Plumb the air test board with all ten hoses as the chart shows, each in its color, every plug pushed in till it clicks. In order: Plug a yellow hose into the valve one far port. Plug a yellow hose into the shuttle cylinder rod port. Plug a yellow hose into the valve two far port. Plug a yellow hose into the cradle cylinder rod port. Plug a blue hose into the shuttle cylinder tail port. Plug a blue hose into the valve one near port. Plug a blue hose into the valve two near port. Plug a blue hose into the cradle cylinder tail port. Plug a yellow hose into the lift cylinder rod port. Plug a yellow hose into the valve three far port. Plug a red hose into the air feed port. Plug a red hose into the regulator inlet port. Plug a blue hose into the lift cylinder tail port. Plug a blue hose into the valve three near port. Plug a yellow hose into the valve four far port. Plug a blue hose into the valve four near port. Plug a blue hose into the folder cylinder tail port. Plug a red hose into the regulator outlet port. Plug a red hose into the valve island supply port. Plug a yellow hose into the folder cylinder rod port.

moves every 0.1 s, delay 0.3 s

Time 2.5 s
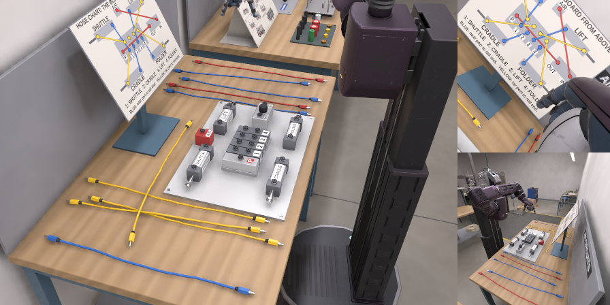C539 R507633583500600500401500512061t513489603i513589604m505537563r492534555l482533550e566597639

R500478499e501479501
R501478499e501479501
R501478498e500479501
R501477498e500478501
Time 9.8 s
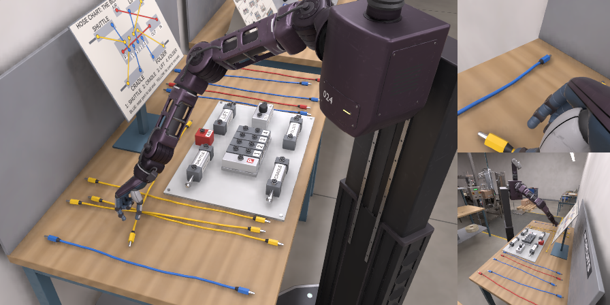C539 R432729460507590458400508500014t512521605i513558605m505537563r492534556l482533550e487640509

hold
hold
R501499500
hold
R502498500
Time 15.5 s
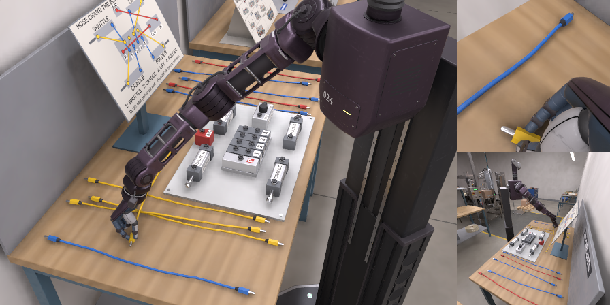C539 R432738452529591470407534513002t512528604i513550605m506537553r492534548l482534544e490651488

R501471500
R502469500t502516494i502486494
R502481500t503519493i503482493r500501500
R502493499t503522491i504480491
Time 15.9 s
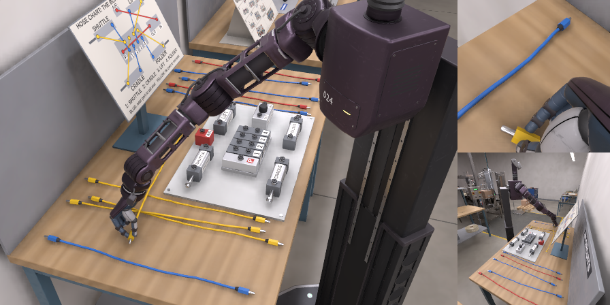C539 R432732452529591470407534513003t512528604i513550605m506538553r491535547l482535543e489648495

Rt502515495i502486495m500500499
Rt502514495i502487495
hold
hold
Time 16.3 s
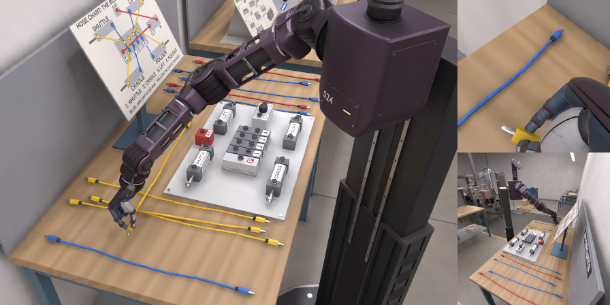C539 R432727452529591470407534513002t513529604i513550605m506538553r491536547l482535543e488646499

hold
Re496495500
Re494492499
hold
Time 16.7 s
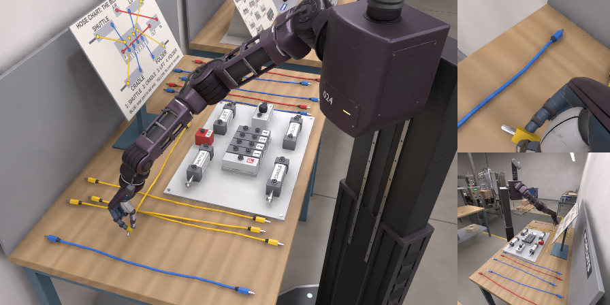C539 R432727452529591470407534513003t513529604i513550605m506538552r491536547l482535543e488646499

R500491496
R498480490
R496467483
R495459478
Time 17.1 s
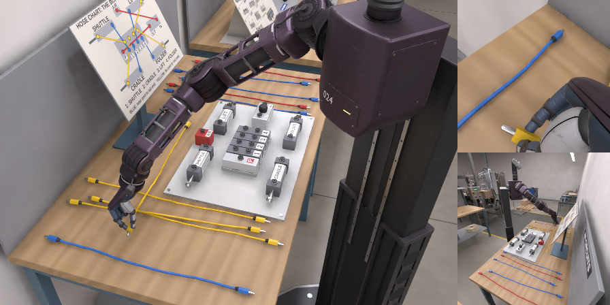C539 R432726451529591470407534513003t513529604i513550605m506538552r491536547l482535543e487644499

R492450474499499500500e486478499
R490444471498499501500t502516494i503483493m500500501
R490440469496498504500
R491439467494496506500t502514496i502486495
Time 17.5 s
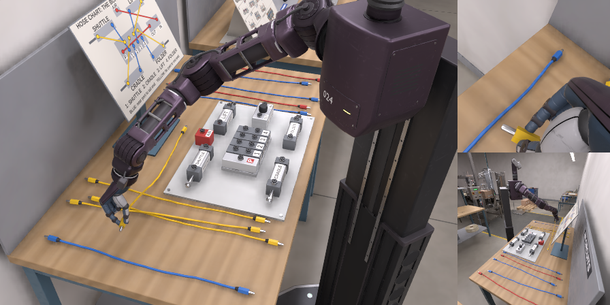C539 R429710443529591469407533512003t513529604i513550605m506538552r491536547l482535543e483638500

R491439467492495508500
R491440467491495509500
R493441466490495511500e492482496
R495442465489495512500e493483495
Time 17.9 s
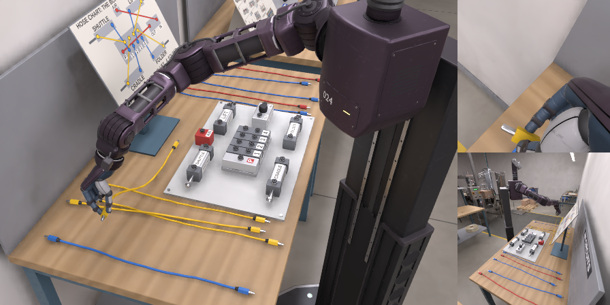C539 R425686430523590464404527506003t512529604i513550605m506538553r491536547l482535543e478629499

R499443464487494513500e495487496
R503443463485493515500e497493496
R511446461483493518500e499498499
R519450460481492520500t502517493i503483493
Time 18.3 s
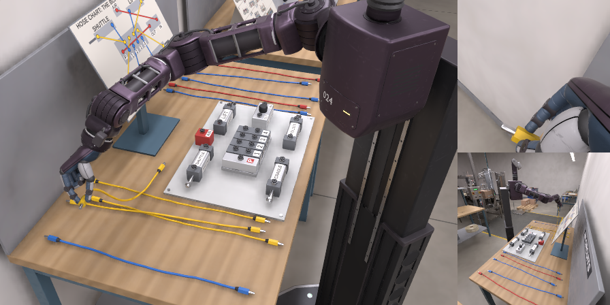C539 R421663416512587452401511496003t513529604i513550605m506538553r491536547l482535543e476623497

R533460461479492522500t503520491i504480491
R546471463478492524500t503523490i504477489
R558484468478493524500t503525488i505475487
R564494474479494523500t504528486i506472485
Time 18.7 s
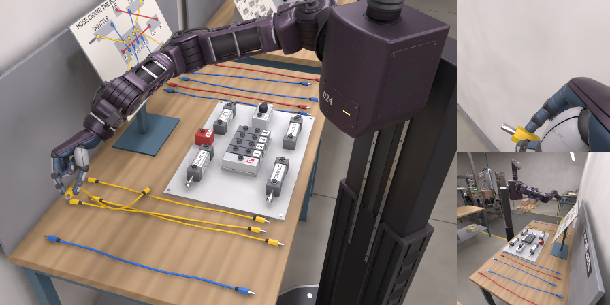C539 R427642400496573432403481486002t513529604i513550605m506538553r491536547l482535543e476625496

R569503480480495521500t504529485i505471484
R569508484482496520500e549563491
R570514488484497519500e560561490
R569517491485498519500e570557490
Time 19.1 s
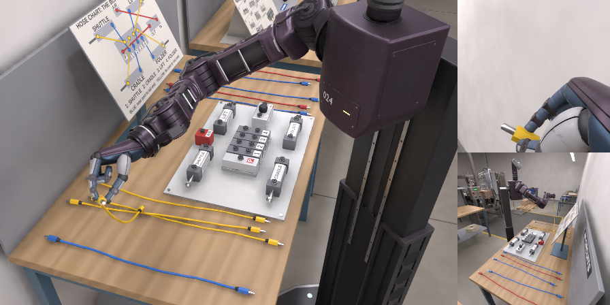C539 R451637389483548414415448488002t513530604i513550605m506538553r491536547l482535543e487646494

R567520494486498517500e576549492
R564521496488499516500e568536495
R562523498490500516500e548520501
R564525500490500517500e528510505
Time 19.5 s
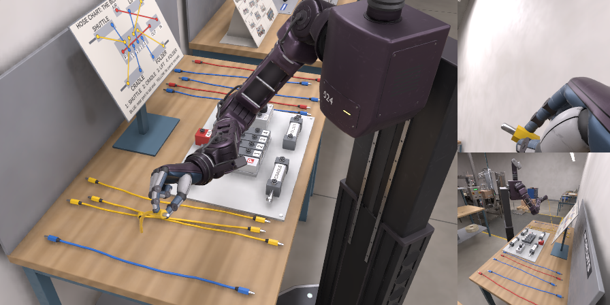C539 R477642385477523406432427499002t513530604i513550605m506538553r491536547l482535543e513668490

R566526504490500517500
R566527508491501518500
R564528514493502518500
R562530519495503519500
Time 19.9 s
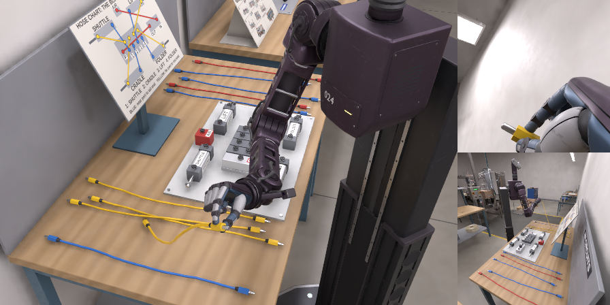C539 R502651385472505404450414510002t513530604i513550605m506538553r491536547l482535543e527674491

R556531528498505520500
R548530537502508520500e520501524
R536528548508510519500e517496539
R523525557514511518500e511488554
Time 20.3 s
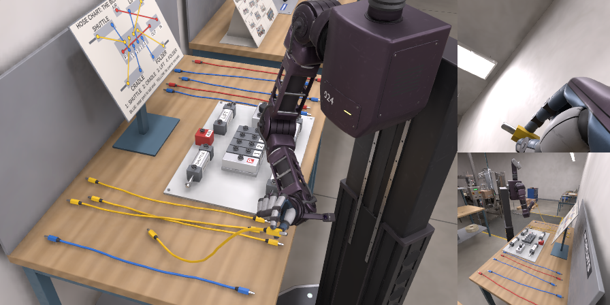C539 R527662393469490406475405518002t514530604i513550605m506538553r491536547l482535543e533675494

R510521563519510515500e505479564
R500518565523510511500e506469571
R493514566527509507500e502459572
R489510565529507504500e496450568
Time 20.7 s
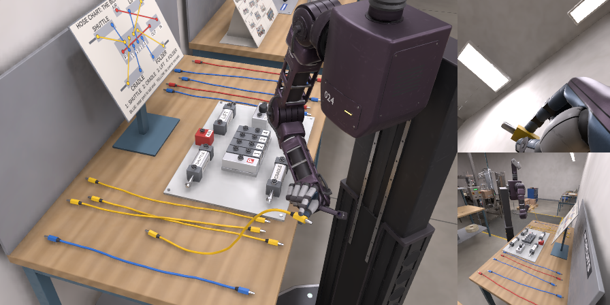C539 R537672415457497410500400503002t514530604i513550605m506538553r491536547l482535543e539671514

R486508563530506502500
R485507563531505500500
R485507563533504498500
R485506562533503497500t501528485
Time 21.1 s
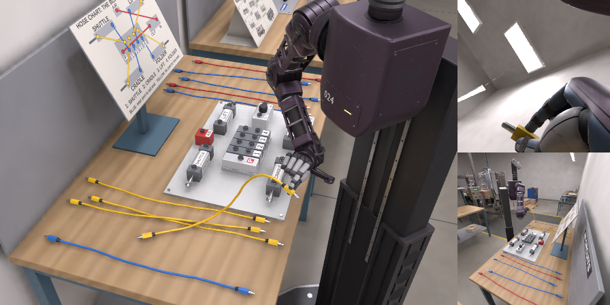C539 R533677442448528419505407464002t514530604i513550605m506538553r491536547l482535543e538652541

R485507561533503496500
R486507561533503496500
R486508562534503495500
R486510562534503495500
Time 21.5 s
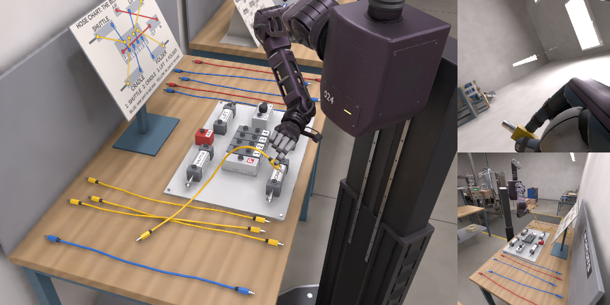C539 R528681469448563443500433426002t514530604i513550605m506538553r491536547l482535543e526624555

R486512561531504497500
R485515563529504499500
R485519563521504504500
R484524562510503511500
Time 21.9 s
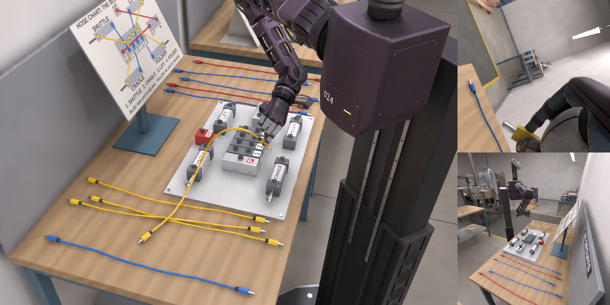C539 R523685495452585478494472404002t513530604i513550605m506538553r491536547l482535543e511601552

R483531558502502516500
R481537552499501517500
R479540540499501516500
R477538526500501513500
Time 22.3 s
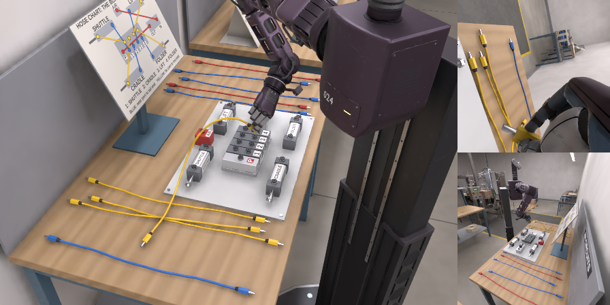C539 R516695520441581495493489401001t511530603i514550605m506538553r491536547l482535543e512601553

R478532514500501509500t508528486i506471483
R480526506500501505500
R486517502
hold
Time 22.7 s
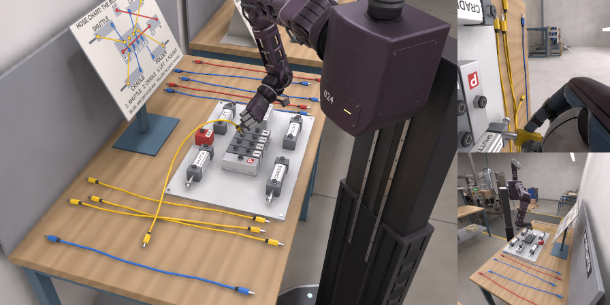C539 R507709533428569494495486401001t508531603i514549605m506538553r491536547l482535543e522616556

Rt510525488i505474486
Rt509517494i503482492m500500499r500501499
Rt509512496i502487495
R499500499
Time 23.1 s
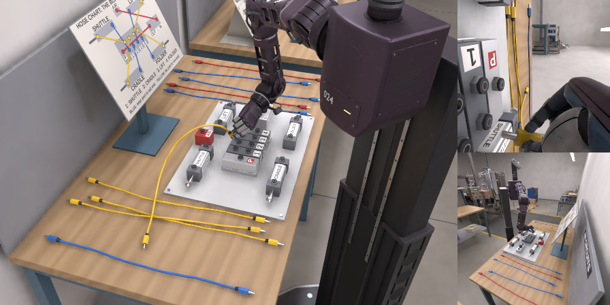C539 R504713534427568494495486401001t509530603i514549605m506538553r491536547l482535543e524620555

Rt504514496
hold
hold
hold
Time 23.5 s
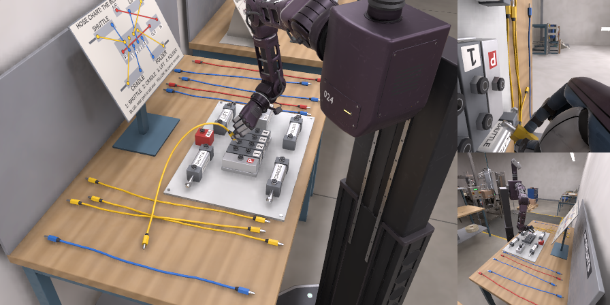C539 R503714534427568494495486401003t516528604i514549605m506538552r492537547l482535543e524620555

Rt500514494m500500501
R500501497
R498507494501500501500
R497510491502500501500
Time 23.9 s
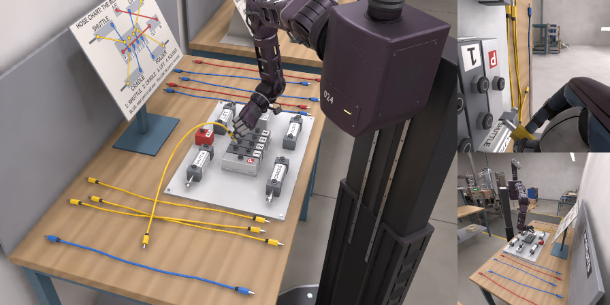C539 R503714534427568494495486401003t515528605i513549605m506538552r492537547l482535543e524620555

R497507493502500500500
R499502497t500514495
hold
hold
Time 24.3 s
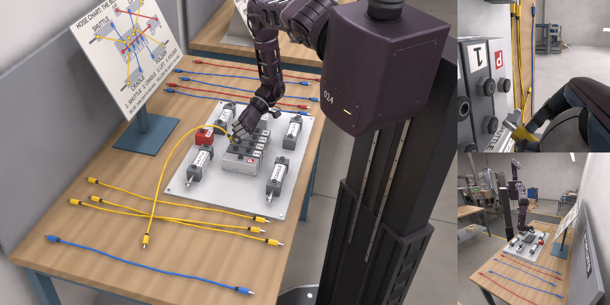C539 R503716532426567495495488401003t515528604i513549605m506538553r492537547l482535543e525622555

hold
hold
R500500498
R499500497
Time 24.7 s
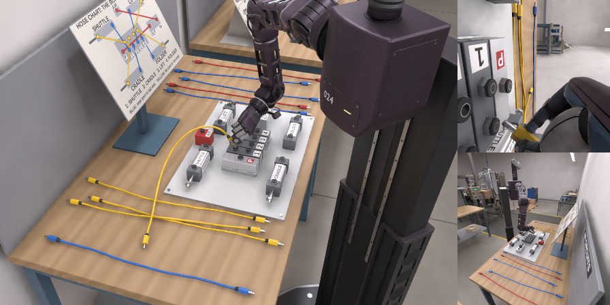C539 R503717532427568496495488401003t514528604i513549605m506538553r492537547l482535543e525622555

hold
Rt499514496
hold
hold
hold
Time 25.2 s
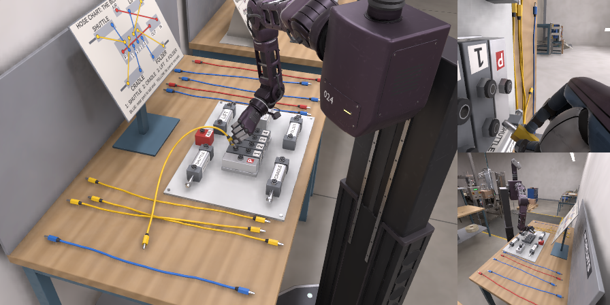C539 R502717532427568496495488401003t514528604i513549605m506538553r492537547l482535543e525622555

hold
hold
hold
Rt502515495
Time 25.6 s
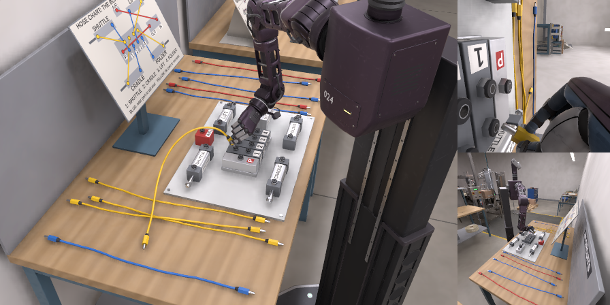C539 R502717532427568496495488401003t512528604i513549605m506538553r492537547l482535543e525622555

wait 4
R500500499
R499500500
R499500501
R499500501
hold
hold
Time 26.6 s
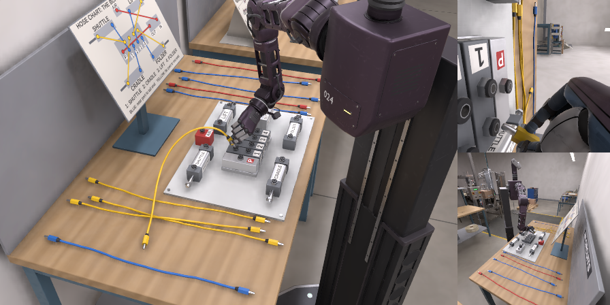C539 R502717532427568496495488401003t512528604i513549605m506538553r492537547l482535543e525622555

hold
Rt503515495
hold
R500500499
R500501499
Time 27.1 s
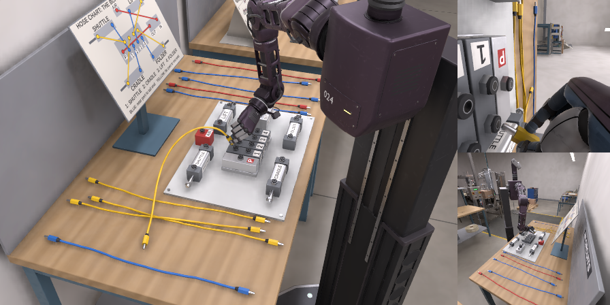C539 R502717532427568496495488401003t512528604i513549605m506538553r492537547l482535543e525622555

R500502499
R501503499
R503504498
R503504498
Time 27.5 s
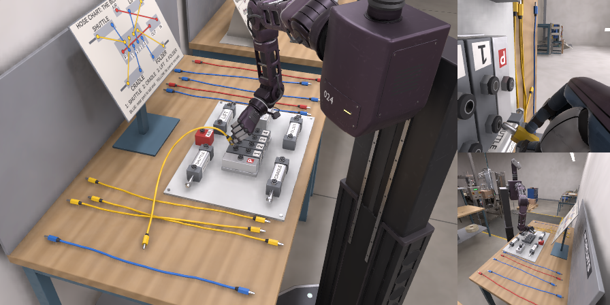C539 R502717533427568496495488401003t513528604i513549605m506538553r492537547l482535543e525623555

R502503498
R502501499
R505499499t505518493i503484493
R507498499t506521492i504481492
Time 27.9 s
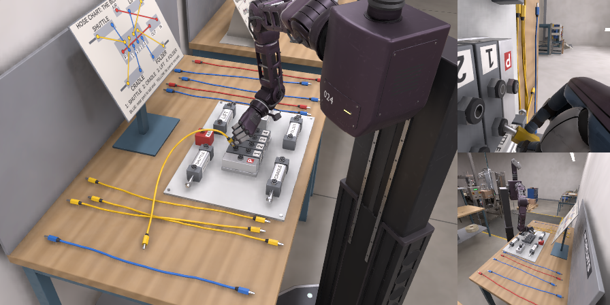C539 R503719532426568495495488401003t511528604i513549605m506538553r492537547l482535543e526624555

R509499498t506524490i504478490
R509500498t507526488i505476488
R507500499t508529486i506473486
Rt508529485i506472484
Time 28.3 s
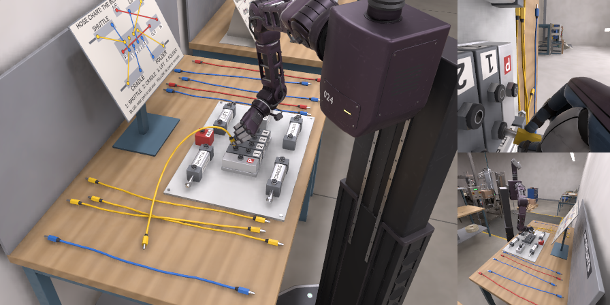C539 R505718532426567496495488401002t511529604i513550605m506538553r492537547l482535543e527624555

Rt507525488i505475487
Rt508528486i506473485
Rt508529485i506472484
hold
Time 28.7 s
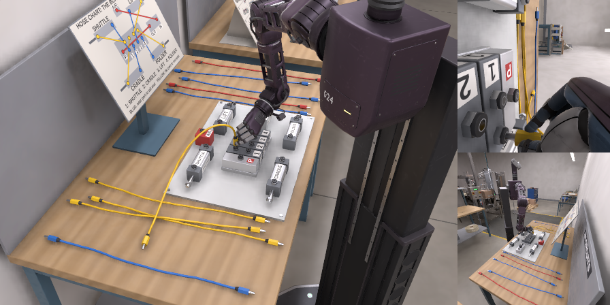C539 R507718532426568496495488401001t511530604i513550605m506538553r492537547l482535543e527624555

hold
hold
hold
R502503500
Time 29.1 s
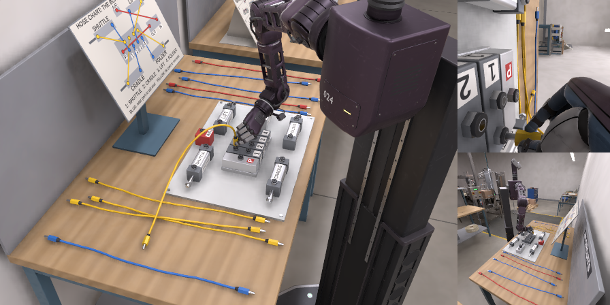C539 R507718532426568496495488401001t511530604i513550605m506538553r492537547l482535543e527624555

R502506502
R502509502
R501511501
R501512500
